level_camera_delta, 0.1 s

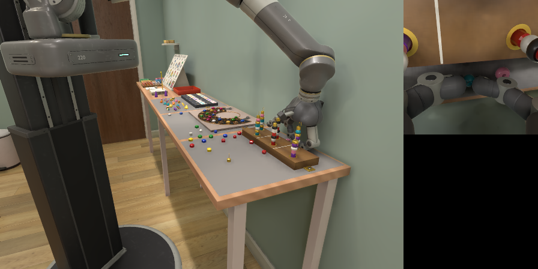R 323 327 733, 2 97 26, -32 -24 92, 6, tips 0 -17 159, 30 125 157, 0 12 161, -30 125 157. Base. Camera 1138, -1 36 93, 100 3 0

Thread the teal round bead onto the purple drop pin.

R500497500500500500496t500500498i500495505m500497497r500494505 B500500500
